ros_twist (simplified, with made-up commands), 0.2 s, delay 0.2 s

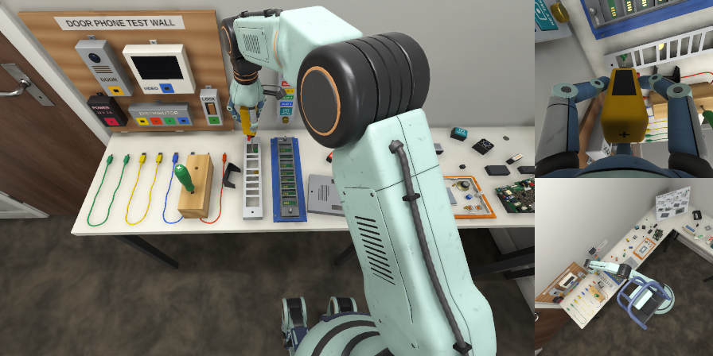R 563 256 163, 4 1 -100, -73 69 -2, 41, tips 0 -29 145, 26 15 145, -23 13 145. Base. Camera 42 209 682, 52 -1 -85, -1 -100 0

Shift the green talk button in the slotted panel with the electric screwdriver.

twist: {linear: {x: 0.007, y: -0.003, z: -0.001}, angular: {x: 0.00, y: 0.00, z: 0.00}}
gripper: {position: 0.026}
thumb: {thumb_x: 0.000, thumb_y: 0.000, thumb_z: 0.000}
index: {index_x: 0.000, index_y: 0.000, index_z: 0.000}
middle: {middle_x: 0.000, middle_y: 0.000, middle_z: 0.000}
cmd_vel: {linear: {x: 0.000, y: 0.000}, angular: {z: 0.00}}
